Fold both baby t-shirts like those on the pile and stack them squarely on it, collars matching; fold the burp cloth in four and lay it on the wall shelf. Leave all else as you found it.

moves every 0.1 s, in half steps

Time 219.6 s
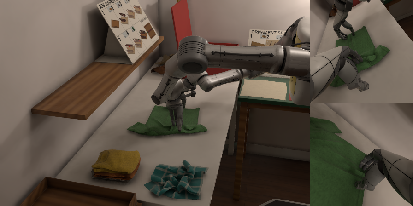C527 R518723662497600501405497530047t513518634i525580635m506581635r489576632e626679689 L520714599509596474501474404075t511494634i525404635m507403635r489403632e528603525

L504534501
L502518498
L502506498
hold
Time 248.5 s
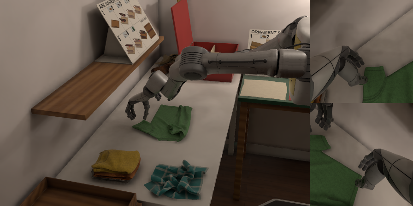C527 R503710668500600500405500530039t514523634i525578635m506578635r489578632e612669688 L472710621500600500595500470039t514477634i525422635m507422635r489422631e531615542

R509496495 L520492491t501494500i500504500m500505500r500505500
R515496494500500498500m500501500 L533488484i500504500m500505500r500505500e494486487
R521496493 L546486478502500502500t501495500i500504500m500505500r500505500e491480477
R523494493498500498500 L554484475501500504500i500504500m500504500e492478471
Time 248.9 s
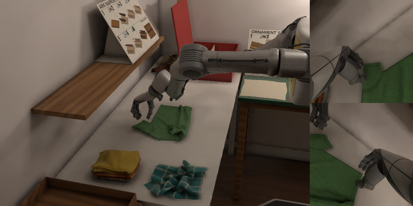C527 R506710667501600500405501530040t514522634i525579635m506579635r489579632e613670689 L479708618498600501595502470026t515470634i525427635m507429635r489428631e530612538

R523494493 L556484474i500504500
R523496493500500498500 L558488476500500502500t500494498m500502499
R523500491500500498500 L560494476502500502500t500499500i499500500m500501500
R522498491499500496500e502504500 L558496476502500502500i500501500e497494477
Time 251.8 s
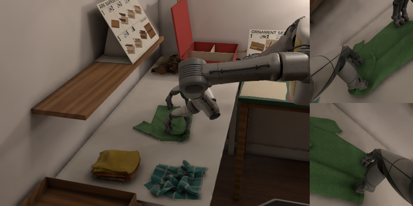C527 R523722663506600499405506530078t511506634i525603635m507599635r489597631e626677691 L517722605491600503595509470061t512490633i525413635m507413635r489412631e528621526

R508500497t499494500m500512499r500505500 L494500499t497520498i500489500m500489500r500490500
R508500497i500497501 L494502499500500500500t497518498i500489500m500489500r500490500
R509498495i501492502m500503500 L494500499t498515498i500490500m500490500r500490500
R509498495500500500500t500501500m500502501r500499500 L494500499500500500500
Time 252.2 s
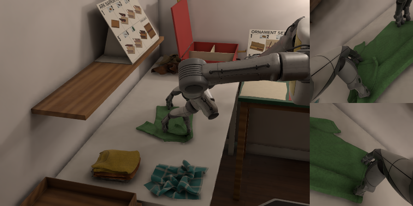C527 R524722662505600499405505530091t510501634i525606635m507609634r489602631e628678691 L516722605492600502595509470096t509511631i525399635m507399635r489399632e528621526

R508498497t500508500i500492501m500495501r500497500 L494500499500500500500t499504499
R508498497t501516500i499490501m499492501 L494498501t500498500
R509500495500500502500t501520500i499488501m499490501 L494498501t501495501
Rt500513499m500492500r500496500 L494498501500500500500t501492502
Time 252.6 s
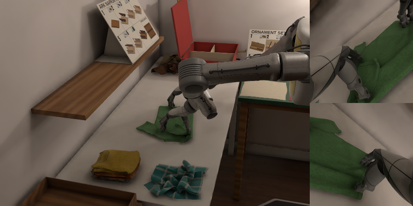C527 R526722662504600499405504530068t513515634i524595636m506602635r489599631e629678691 L514722605492600502595508470101t508513631i525396635m507396635r489395632e528621526

R502500498500500500500t500505499i500493500m500492500r500493500 L494498501t501491502
Rt499500499i500494499m500493500r500490500 L494498501t501491502
Rt499499500m500494500r500491500 L494498501t501492501
Rt499499500m500495500r500493500 L494498501500500500500t501494501e501498508
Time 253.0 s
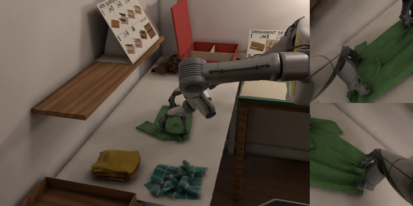C527 R526722662504600499405504530055t514520633i524587635m506593635r489589631e630678691 L513722606493600502595508470091t510504633i525396635m507396635r489395632e528621526

Ri501498500r500495500 L492500501t501495501e501498508
L494500501
Rm500498500r500498500 L494498501
Rr500498500 L496498499502500500500
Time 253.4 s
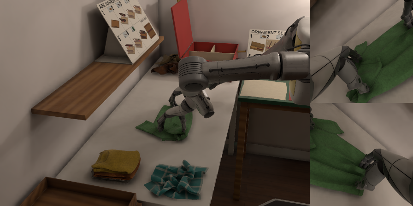C527 R526722662504600499405504530053t513519634i525586635m506590635r489584631e630678691 L512722606493600502595507470089t510501634i525396635m507396635r489395632e528620527

hold
L500500498500500500500
hold
R502498498
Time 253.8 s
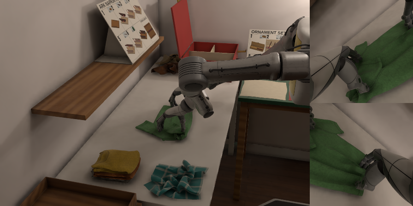C527 R526722662504600499405504530052t513519634i525586635m506589635r489582631e629678691 L511722606494600502595507470088t510500634i525396635m507396635r489395632e528620527

Rt500499500 L500496498t501496500i500502500m500502500r500501500
L500484500500506500500t501494500i500506500m500506500r500504500
L498470502500514498500t501492500i500509500m500509500r500508500
L497466506500522498500t501491500i500510500m500510500r500510500
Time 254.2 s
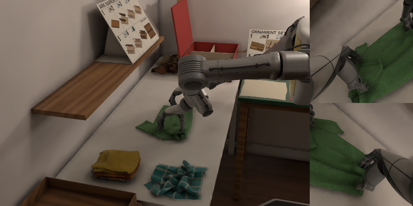C527 R526722662504600499405504530053t513518634i525586635m506589635r489582631e630678691 L511720607494600502594506468079t511496634i525400635m507401635r489398632e528617526

L497470510500528498500t502490500i500510500m500511500r500511500e497466490
L493478517498532498500t502490500i500510500m500511500r500511500
L492484525498532498500t500497500i500503500m500501500
L493490533500532498500t501484498i499509499m500504499r500506500
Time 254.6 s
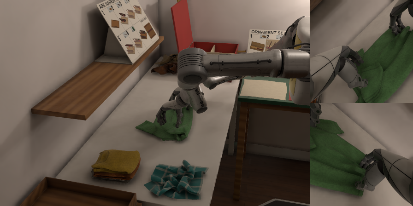C527 R526722662504600499405504530053t513518634i525586635m506589635r489582631e630678691 L510715610496600502584504447054t513484634i525413635m507414635r489413632e527611525

L491490537502532498500t500500501i500502500m500502500r500501500
L492492541500532500500t499500500i500502500m500501500r500502500
L491492545500532500500m500502501
L493492548500532500500t500501500e503494535
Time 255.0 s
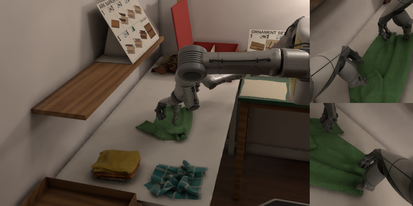C527 R526722662504600499405504530053t513518634i525586635m506589635r489582631e630678691 L508713619497600502570503429050t513481634i525417635m507415635r489416632e528610529

L493494548502532498500e505498535
L491496545502532500500
L492498541502532500500
L492498541502530500500
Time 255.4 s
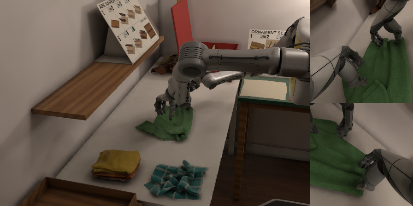C527 R526722662504600499405504530053t513518634i525586635m506589635r489582631e630678691 L506713629498600503551503414049t513482634i525417635m507417635r489416632e529610536

L492500539500530500500
L494502540500532500500
L494504542502532500500
L494508540502530500500
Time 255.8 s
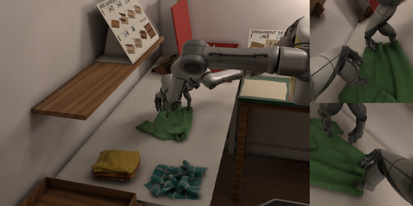C527 R526722662504600499405504530053t513518634i525586635m506589635r489582631e630678691 L504714637499600503533503406049t513482634i525417635m507417635r489416632e532611545

L494512540500530500500
L495520538500530500500
L495530534502528500500
L499536522502520500500
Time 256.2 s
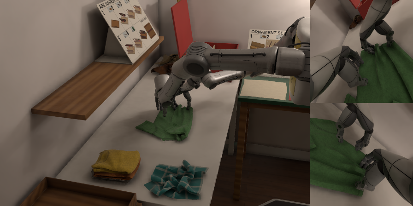C527 R526722662504600499405504530053t513518634i525586635m506589635r489582631e630678691 L503719646500600503509503400049t513482634i525417635m507417635r489416632e537618556

L501532510502510500500
L502520500e509542507
hold
hold
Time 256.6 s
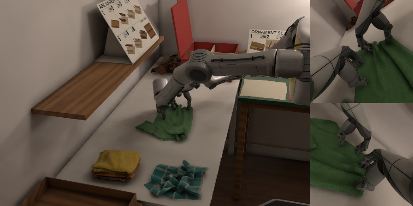C527 R526722662504600499405504530053t513518634i525586635m506589635r489582631e630678691 L502723648500600503505503400049t513481634i525417635m507417635r489416632e539625559

hold
R500498498501500504500
R503496496503500510500m500499500r500501500
R507496495506500515500t500499500m500498500r500502500
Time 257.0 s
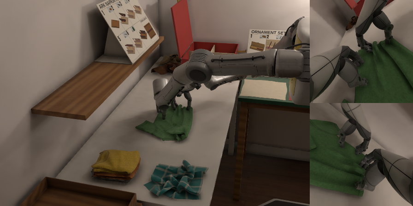C527 R526722662499600500405500530053t513518634i525586635m506588635r489583631e631679691 L502723648500600503505503400049t513482634i525417635m507417635r489416632e539625559

R508496497507500519500t500498500m500497500r500504500
R509494495507500523500r500503500
R513496496507500523500
R517498492507500521500t500498501
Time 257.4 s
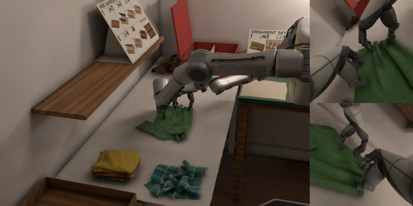C527 R527721662484599505406483529052t513517633i525585635m506586635r489586631e638683690 L502723648500600503505503400049t513482634i525417635m507417635r489416632e539625559

R522498491506500517500
R523500491505500511500
R523502491501500506500t499497500
R519502493t499496500
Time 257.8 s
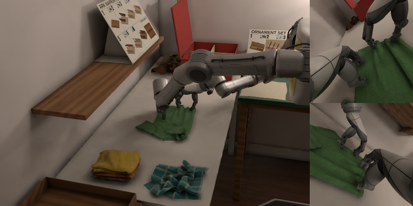C527 R531721660477597507407476529051t513519634i525585635m506586635r489586631e645686689 L502723648500600503505503400049t513481634i525417635m507417635r489416632e539625559

R515502494t499495500e508500503
R509502495502500500500e502498502
Rt499494500 Lt500499500
hold
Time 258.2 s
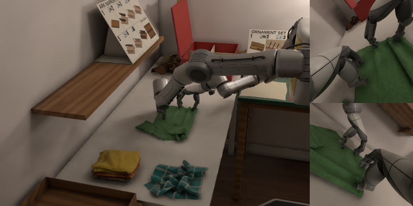C527 R533720660477597507407476529053t513517634i525585635m506586635r489586631e647686689 L502723648500600503505503400048t513481634i525417635m507417635r489416632e539625559

hold
hold
R503490496t500499500i500498500m500499500r500498500 L501488494
R501476490498500498500t500501500i500499500r500496500 L498474488
R502464472499500494500t501510499i499495500m500498500r500495500 L494462473502502500500
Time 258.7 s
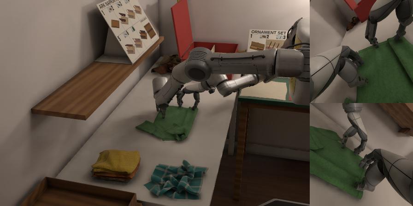C527 R533718659478597507407477529052t513517634i525584635m506585635r489583631e646686689 L502720647500600503505503400048t513481634i525417635m507417635r489416632e538623557

R501458450497500492500t500503500i500499500r500499500 L490460456500502500500t500501500
R502464432497500490500t500506500i500496500m500498500r500498500 L489466450500502500500
R501474425497500490500t499497500i500501500m500499500r500502500e445506472 L489478450500504500500
R499484423497500492500t500497500e446510466 L490486454
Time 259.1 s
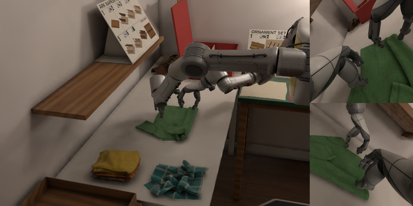C527 R533712645485599505406484529045t514521634i525582635m506583635r489583631e637686685 L499714637499600504503504400049t513481634i525417635m507417635r489416632e533615549

R497488425497500492500e447512460 L490488456500504498500
R497490423497500492500e448512454 L490492456500504498500
R499492423499500492500e448510452 L490494454500504500500
R499494423499500492500e451510450 L490496454500504500500
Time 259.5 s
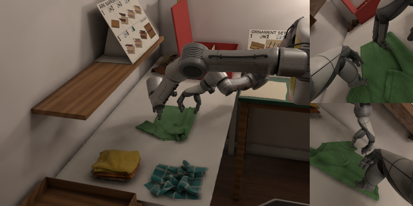C527 R533710629490599503405490530048t513519634i525583635m506583635r489584631e627689677 L497713629499600504500504400049t513481634i525417635m507417635r489416632e530613541

R499498423497500492500e453510447 L492498454
R497500423497500492500e455508445 L490500456500502500500
R497504423497500492500e458508443 L490502456498502500500
R497504423497500492500e460506444 L490502458498504500500
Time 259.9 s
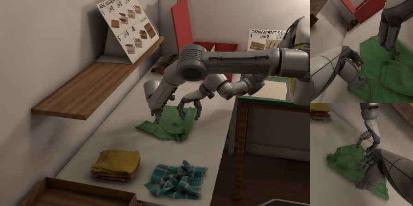C527 R532711615496600502405495530048t513519634i525583635m506583635r489584631e619691665 L495713621500600504498504400049t513481634i525417635m507417635r489416632e529612534

R497508425497500492500 L490502458
R497510425497500492500 L492506460500502500500
R496512427497498493500 L492506460
R498510441499498496500 L494506469500502500500
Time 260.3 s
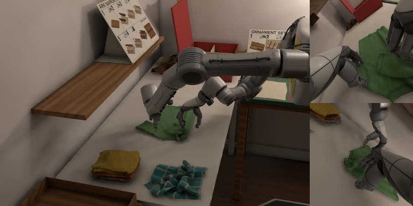C527 R532714598502600500404502530048t513519634i525583635m506583635r489584631e612693653 L492715612500600504497504400049t513481634i525417635m507417635r489416632e528613528

R500508458499500496500 L497504477
R501504478 L501502490
L503500496
hold
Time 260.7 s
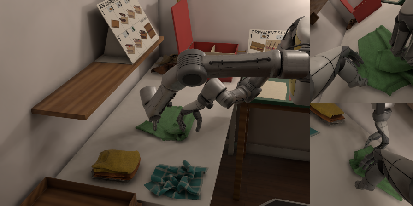C527 R531714594504600499405504530048t513519634i525583635m506583635r489584631e610693648 L492715609500600503496503400049t513481634i525417635m507417635r489416632e527613526

hold
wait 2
L504498503
R504500503
hold
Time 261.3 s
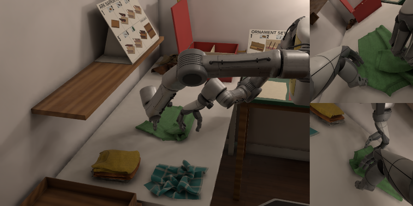C527 R532715594504600499405504530048t513519634i525583635m506583635r489584631e611693649 L492715610500600503496503400049t513481634i525417635m507417635r489416632e528613526

R502498500
hold
hold
R505504497 L504502501
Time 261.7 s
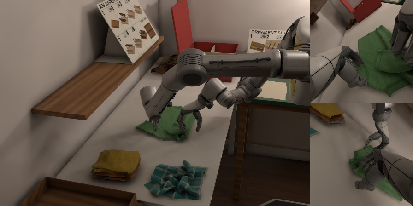C527 R532715594504600499405504530048t513519634i525583635m506583635r489584631e611693649 L492715610500600503496503400049t513481634i525417635m507417635r489416632e528613526

R505508495 L504506501
R505516491500500498500 L504512499
R506520489498500498500e500500498 L504518499
R508524489 L504524499
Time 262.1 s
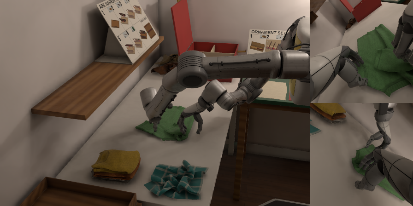C527 R532718592505600499405505530048t513519634i525583635m506583635r489584631e611694648 L492718610500600503496503400049t513481634i525417635m507417635r489416632e528615526

R507522493 L504526499
R505520497 L502520500500500500500
R502514498 L504514501
hold
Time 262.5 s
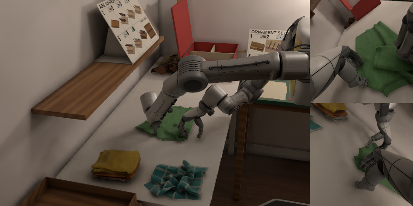C527 R533722591505600499405505530048t513519634i525583635m506583635r489584631e613695647 L493723610500600503496503400049t513482634i525417635m507417635r489416632e528620527

L502502498
hold
R502502500500500498500
Rm500501501
Ri501500501
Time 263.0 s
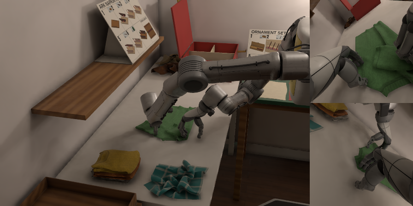C527 R533722591505600499405505530048t513519634i525583635m506583635r489584631e613695647 L493723610500600503496503400048t513481634i525417635m507417635r489416632e528620527

L500502500500502500500
L496502501500504500500
L489502505502506500500
L487502504502508500500t500500501
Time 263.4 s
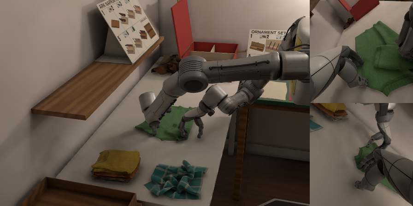C527 R533722591505600499405505530048t513519634i525583636m506583636r489584631e613695647 L491723610500600503493503400049t513481634i525417635m507417635r489416632e528621529

L485502504502510500500
R502502500 L485502504500510500500
Ri500501500 L490502503500508500500t500501500e506528515
L492502501500506500500e505530507
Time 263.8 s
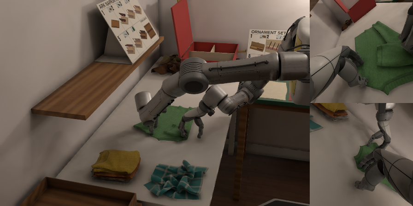C527 R533722591505600499405505530048t513519634i525583636m506583636r489584631e613695647 L488723611500600503487503401048t513481634i525417635m507417635r489416632e529623532

Ri500500499 L496502499502504500500
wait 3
Rm500500499
hold
R502492502500500500500t500503501i500498501m500496500r500496500 L502494500500498500500t500498500i500503500m500502500r500503500
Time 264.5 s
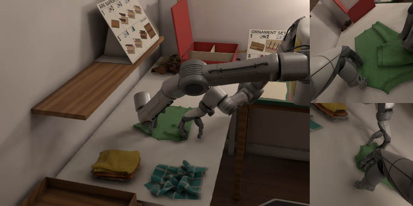C527 R533722591505600499405505530048t513519634i525583635m506583635r489584631e613695647 L488723611500600503486503401048t513481634i525417635m507417635r489416632e529625532

R501474504t500503500i500499500m500499500r500495500 L500478500500496500500t500492499i500504500m500503499r500506500
R500460512500500502500t501516498i499492499m500496500r500495500 L498466502502490500500t501483497i499508499m500505499
R501454524501500504500t500501500i500498500m500499500r500499500 L497458506502480500500t502479495i499511498m500507498r500505500
R496460542t500507499i500495500m500497500r500498500 L495462507500472500500t499506501i500499501m500499501r500498500
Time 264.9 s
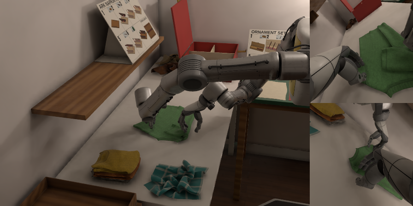C527 R533714595503600499405503530036t515526634i525578635m506580635r489579631e612694649 L487716612500600504496504400022t517463631i524427634m507424634r489423632e528619529

R492470555502500502500t499494501i500502501m500500501r500501500e498484542 L493472509500470500500m500497501
R489482563i500501500e503484549 L490482511500470500500
R492490543 L495492507500480500500i500498500
hold
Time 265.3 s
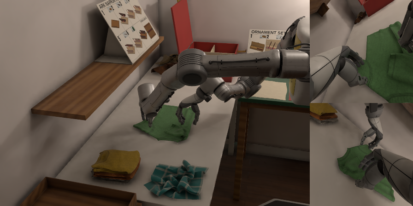C527 R530711605502600499405502530040t514523634i525579635m506580636r489580631e612691657 L485714614500600503513503401043t514479634i525420636m507420635r489419632e528614529

R502498500500500502500
R502498498
hold
hold
